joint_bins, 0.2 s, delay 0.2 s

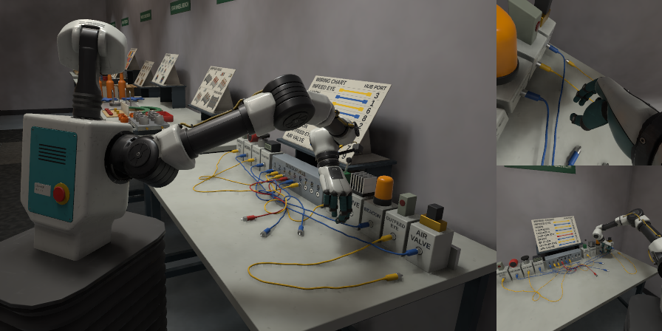R joints -22 125 76 -76 92 -43, 386 -560 87, 0 0 -100, -81 -59 0, 24, tips 15 27 125, 24 66 125, 7 66 126, -10 40 66, -22 39 60. Torso joints 193. Base. Camera -613 -710 522, 88 37 -29, 40 -92 3

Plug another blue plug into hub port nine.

111 132 108 169 141 167 63 128 128 128 128 128 128 128 128 128 128 128 128 128 128 128 128 128 128 128
